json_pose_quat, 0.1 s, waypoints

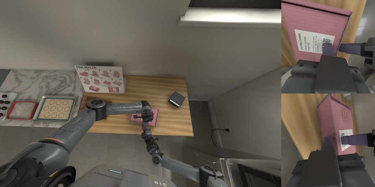R 266 -4 56, 68 44 -59, 67 -3 74, 1. L 323 -13 85, 2 0 -100, -100 5 -2, 0. Base. Head 12 69. Camera 215 12 975, 36 8 -93, 21 -98 0
{"right": {"position": [0.266, -0.004, 0.056], "rotation": [0.135, 0.573, 0.684, 0.431], "gripper": 0.001}, "left": {"position": [0.323, -0.013, 0.085], "rotation": [0.006, -0.689, 0.725, -0.006], "gripper": 0.000}, "base": [0.000, 0.000, 0.000], "head": [0.208, 1.199]}

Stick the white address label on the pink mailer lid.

{"right": {"position": [0.266, -0.004, 0.058], "rotation": [0.140, 0.573, 0.680, 0.435], "gripper": 0.005}, "left": {"position": [0.317, -0.010, 0.090], "rotation": [0.001, -0.688, 0.726, -0.001], "gripper": 0.005}, "head": [0.211, 1.199]}
